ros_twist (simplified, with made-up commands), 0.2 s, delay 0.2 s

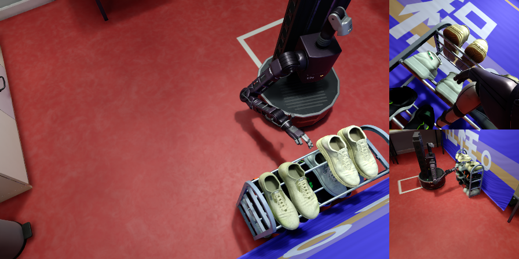R 474 -169 391, 72 33 -61, 56 26 79, 81, tips 12 -8 104, 20 87 104, 5 87 105, -8 34 56, -18 33 50. Base. Camera 911 -731 1743, -43 1 -90, 17 98 -7

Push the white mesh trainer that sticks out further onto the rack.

twist: {linear: {x: -0.070, y: -0.018, z: 0.023}, angular: {x: 0.00, y: 0.00, z: 0.02}}
gripper: {position: 0.081}
thumb: {thumb_x: 0.000, thumb_y: 0.000, thumb_z: 0.000}
index: {index_x: 0.000, index_y: 0.000, index_z: 0.000}
middle: {middle_x: 0.000, middle_y: 0.000, middle_z: 0.000}
ring: {ring_x: 0.000, ring_y: 0.000, ring_z: 0.000}
little: {little_x: 0.000, little_y: 0.000, little_z: 0.000}
cmd_vel: {linear: {x: 0.000, y: 0.000}, angular: {z: 0.00}}
